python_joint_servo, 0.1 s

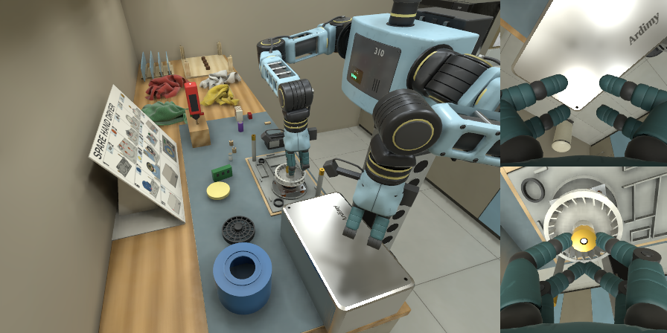R joints 84 -2 -90 84 -90 89 12, 372 111 958, -10 2 -100, -27 -96 1, 20, tips 19 -17 130, 19 18 131, -19 6 126, -19 -4 126. L joints 120 91 -110 115 -86 99 -114, 382 414 1044, 0 -1 -100, -74 -67 0, 28, tips 19 22 110, 19 -22 109, -19 -22 109, -19 22 109. Torso joints 723. Base. Camera 655 659 1440, -20 -76 -62, -96 28 -3
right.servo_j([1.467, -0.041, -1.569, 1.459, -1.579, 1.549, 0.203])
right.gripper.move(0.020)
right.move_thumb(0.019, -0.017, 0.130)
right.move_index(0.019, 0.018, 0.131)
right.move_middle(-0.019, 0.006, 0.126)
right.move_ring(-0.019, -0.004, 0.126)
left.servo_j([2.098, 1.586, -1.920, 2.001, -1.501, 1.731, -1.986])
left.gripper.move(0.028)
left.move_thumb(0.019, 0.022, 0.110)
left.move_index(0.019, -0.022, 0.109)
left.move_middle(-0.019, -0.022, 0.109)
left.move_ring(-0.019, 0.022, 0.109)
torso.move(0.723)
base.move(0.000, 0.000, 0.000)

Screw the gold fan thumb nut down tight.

right.servo_j([1.468, -0.040, -1.569, 1.465, -1.587, 1.541, 0.304])
right.gripper.move(0.004)
right.move_thumb(0.019, 0.001, 0.122)
right.move_index(0.019, -0.010, 0.116)
right.move_middle(-0.019, -0.008, 0.118)
right.move_ring(-0.019, 0.009, 0.118)
left.move_thumb(0.019, 0.023, 0.109)
left.move_index(0.019, -0.023, 0.109)
left.move_middle(-0.019, -0.022, 0.108)
left.move_ring(-0.019, 0.022, 0.108)
